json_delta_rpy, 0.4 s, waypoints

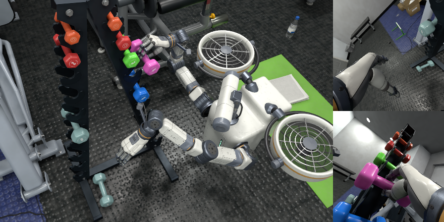R 317 -362 897, 88 6 -48, 48 -1 88, 18, tips 14 25 125, 24 57 125, 6 59 124, -10 43 56, -22 42 51. L 530 -37 729, 0 0 -100, -100 0 0, 96, tips 15 12 123, 21 -106 124, 4 -106 125, -13 -107 122, -28 -104 102. Camera 707 514 1872, -29 -48 -83, -88 48 3

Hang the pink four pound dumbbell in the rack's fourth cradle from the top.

{"right": {"position": {"x": 42.2, "y": -0.7, "z": -0.7}, "rotation": {"roll": 2.0, "pitch": -1.3, "yaw": -3.8}, "grip": 0.03, "thumb": {"thumb_x": 6.1, "thumb_y": 37.9, "thumb_z": -15.0}, "index": {"index_x": -2.0, "index_y": -11.9, "index_z": -5.2}, "middle": {"middle_x": -0.5, "middle_y": -8.1, "middle_z": -3.5}, "ring": {"ring_x": -0.1, "ring_y": 0.2, "ring_z": -0.1}, "little": {"little_x": 0.7, "little_y": -0.8, "little_z": 0.7}}, "left": {"position": {"x": -0.3, "y": 0.4, "z": 0.7}, "rotation": {"roll": -0.1, "pitch": 0.0, "yaw": 0.0}}}
